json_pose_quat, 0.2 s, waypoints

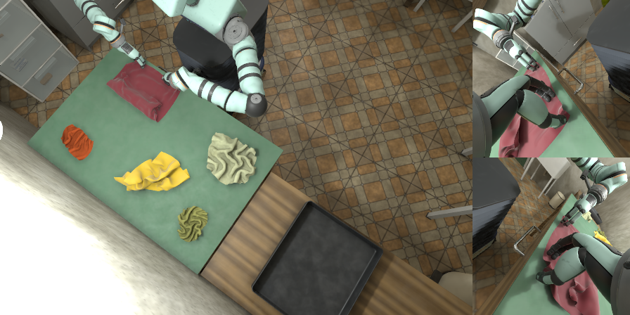R 435 -132 12, 0 1 -100, 7 100 1, 37, tips 13 14 104, 17 64 105, 4 64 105. L 435 71 12, 1 0 -100, -1 100 0, 40, tips 13 -13 104, 18 -65 105, 3 -65 105. Base. Camera 797 667 1245, -20 -15 -97, -57 82 -1
{"right": {"position": [0.435, -0.132, 0.012], "rotation": [0.001, 0.037, 0.999, 0.003], "gripper": 0.037, "thumb": [0.013, 0.014, 0.104], "index": [0.017, 0.064, 0.105], "middle": [0.004, 0.064, 0.105]}, "left": {"position": [0.435, 0.071, 0.012], "rotation": [0.003, -0.004, 1.000, -0.002], "gripper": 0.040, "thumb": [0.013, -0.013, 0.104], "index": [0.018, -0.065, 0.105], "middle": [0.003, -0.065, 0.105]}, "base": [0.000, 0.000, 0.000]}

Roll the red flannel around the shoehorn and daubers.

{"right": {"position": [0.436, -0.129, 0.010], "rotation": [0.001, 0.036, 0.999, 0.000], "gripper": 0.028, "thumb": [0.013, 0.019, 0.104], "index": [0.017, 0.060, 0.105], "middle": [0.004, 0.060, 0.105]}, "left": {"position": [0.436, 0.068, 0.010], "rotation": [0.002, -0.003, 1.000, 0.002], "gripper": 0.029, "thumb": [0.013, -0.019, 0.104], "index": [0.018, -0.060, 0.105], "middle": [0.003, -0.060, 0.105]}}
